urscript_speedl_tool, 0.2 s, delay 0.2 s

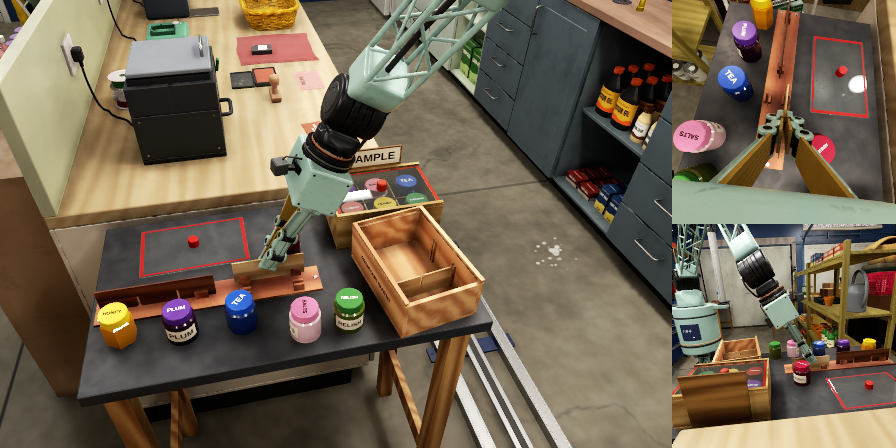R -123 683 710, -46 88 -10, -22 0 98, 2. Base. Camera 740, 0 64 76, 100 0 0

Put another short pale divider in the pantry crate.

speedl(in_tool([0.059, 0.002, -0.140, -0.01, 0.01, 0.04]), a=5)
rq_move(255)
set_base([0.000, 0.000, 0.00])
